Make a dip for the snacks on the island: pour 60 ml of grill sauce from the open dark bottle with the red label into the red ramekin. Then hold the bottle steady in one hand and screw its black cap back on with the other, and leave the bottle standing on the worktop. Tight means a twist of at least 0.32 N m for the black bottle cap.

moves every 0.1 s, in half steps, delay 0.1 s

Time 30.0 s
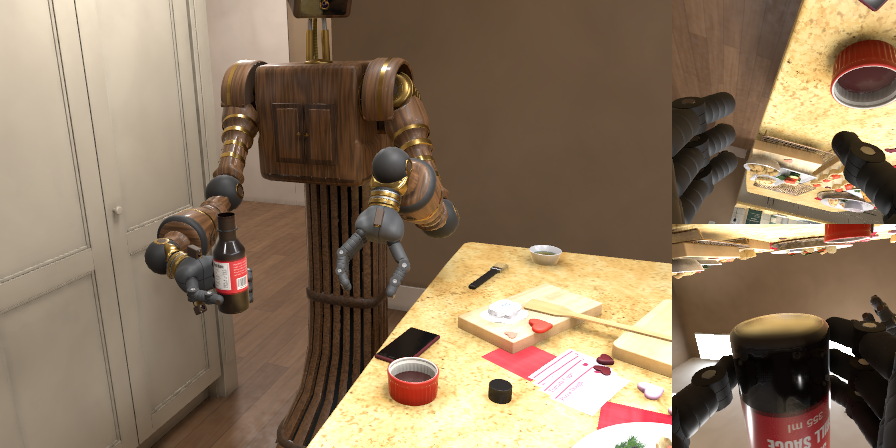C516 R447610512574509434566500575052t500464644i523534647m500533647r477533647e422591634 L514605504480585451598513483065t500542645i523460647m500459647r477460646e558601600

L593524439523468490500t500491499i500506499m500506499r500505500
L593524441523464492500t500503500i500499500m500499500r500499500
L596526449524462494500m500499500r500498500
L600526456520462494500
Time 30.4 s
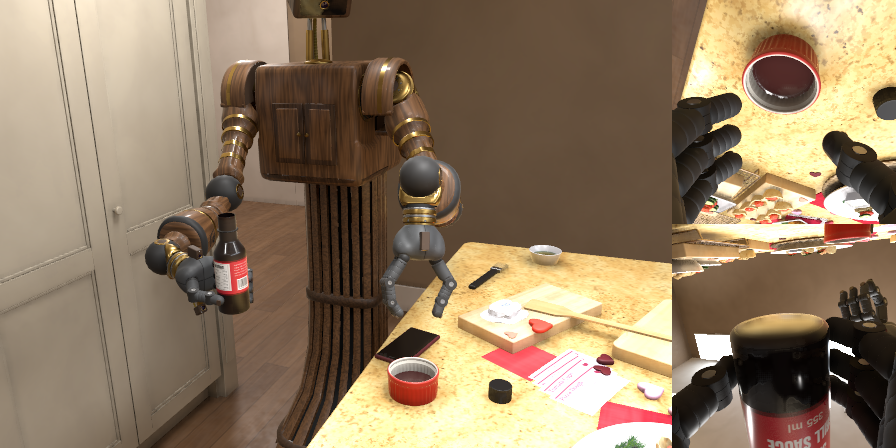C516 R447610512575509434566500575052t500464644i523534647m500533647r477533647e422591634 L535611491496594465599508511057t500537644i523463646m500462646r477463646e557591589

L601528462518460494500
L594530469514460497500
L585528480510464497500
L565524490506474495500
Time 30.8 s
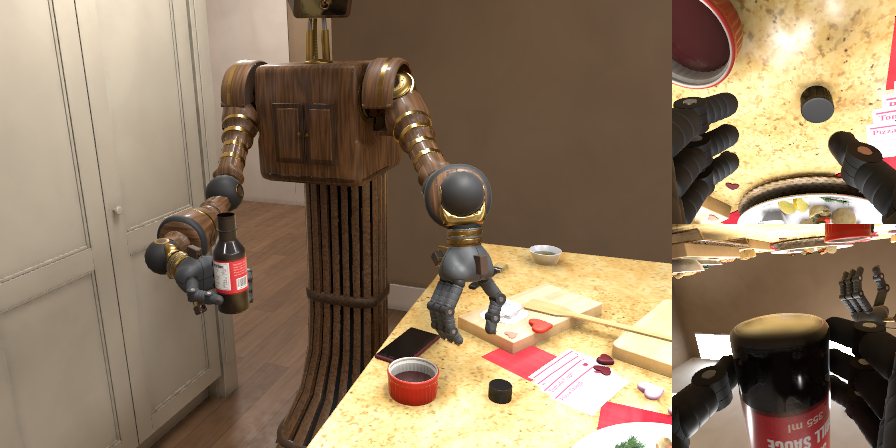C516 R446610512574509434567500575052t500464644i523534647m500533647r477533647e422591634 L557618484507598479592502540061t500540644i523461646m500461647r477461646e557580581

L542520496502484498500
L520512498500492498500
R502496502 L508504501
hold
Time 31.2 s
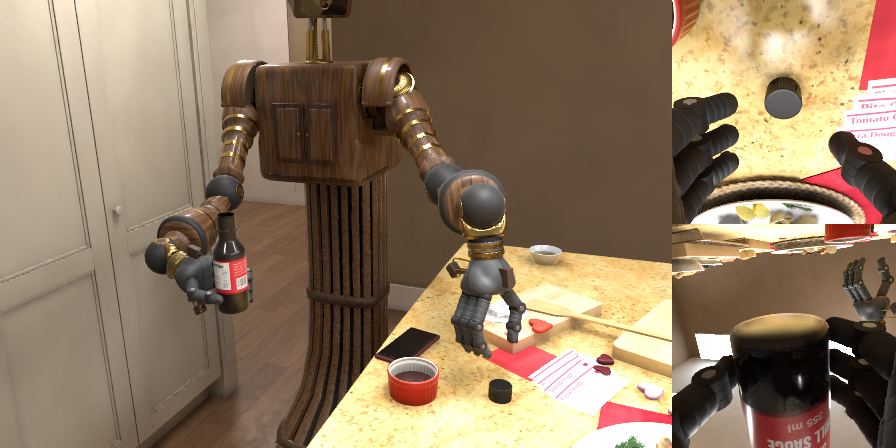C516 R447610512574509434566500575052t500464644i523534647m500533647r477533647e422591634 L564622483510598482587500549061t500540644i523461646m500461647r477461646e558576578

hold
L500500502t500499500i500501500m500501500r500501500
L502512500t500495500i500505500m500505500r500505500
L504526496
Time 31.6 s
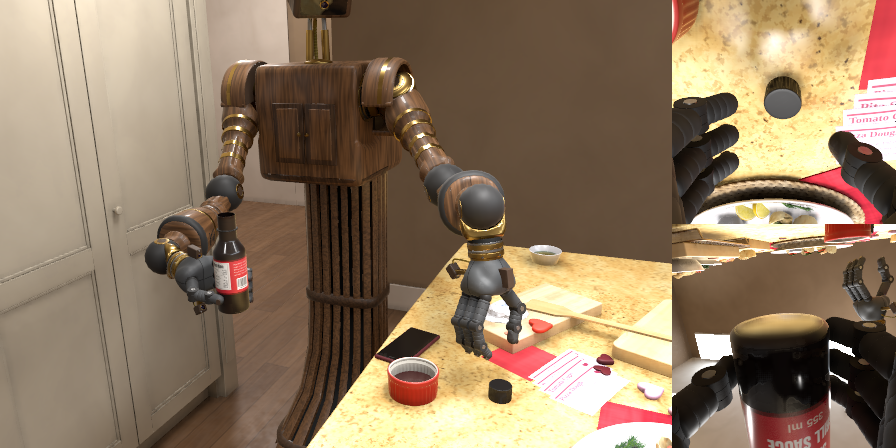C516 R447610512574509434566500575052t500464644i523534647m500533647r477533647e422591634 L565622483510598482587500549061t500540644i523462646m500462647r477461646e558576579

L505544493t500495500i500505500m500505500r500505500
L507556491t500498500i500501500m500501500r500501500
L509558489t500491499i500505500m500505500r500505500
L509554491t500498500i500501500m500501500r500501500
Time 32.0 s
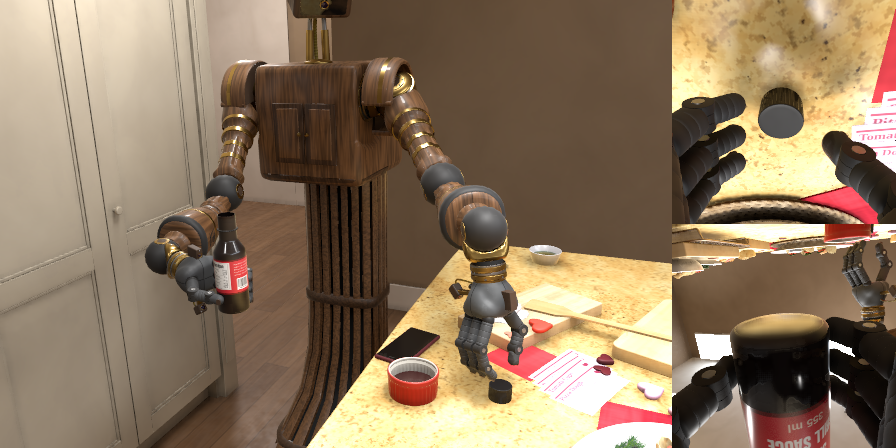C516 R447610512574509434566500575052t500464644i523534647m500533647r477533647e422591634 L566633481510598482587500549051t500535645i523466646m500466647r477466646e556575578

L505540493t500492499i500505500m500505500r500505500
L504524496t500502501i500500501m500499500r500500501
L502510498i500499500m500499500
Li500499500m500499500r500499500
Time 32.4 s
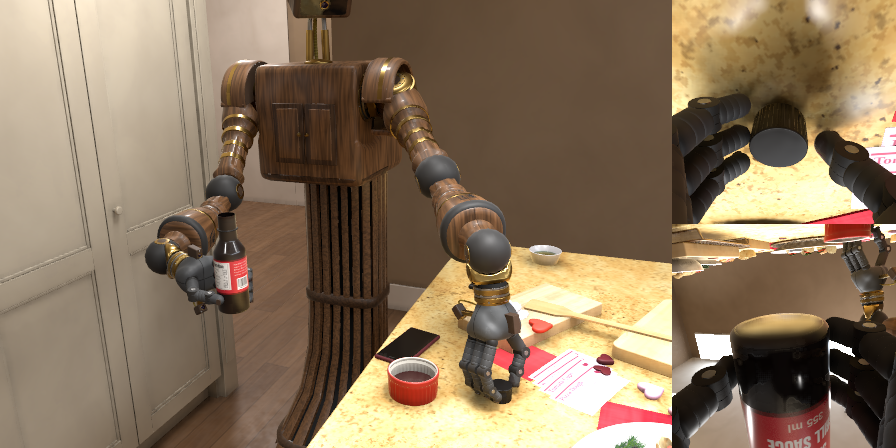C516 R447610512574509434566500575052t500464644i523534647m500533647r477533647e422591634 L567641479510598482587500549044t500531644i523469647m500469647r477469647e552570574

hold
Lt500496500i500505500m500504500r500505500
Lt500495500m500505500r500505500
Lt500495500i500505500m500505500r500505500
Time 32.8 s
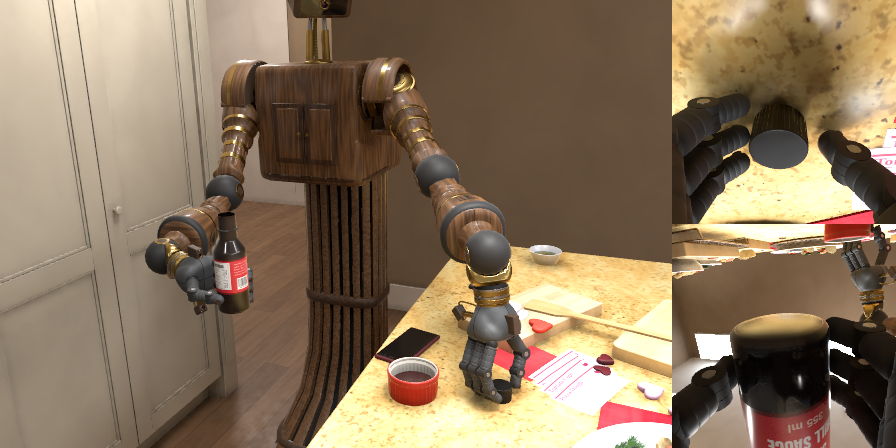C516 R447610512574509434566500575052t500464644i523534647m500533647r477533647e422591634 L567641479510598482587500549044t500532645i523470647m500470647r477470647e552570574

Lt500495500i500505500m500505500r500506500
Lt500495500i500505500m500505500r500505500
R500496504 Lt500495500i500505500m500505500r500505500
Lt500499500i500505500m500500499r500506500
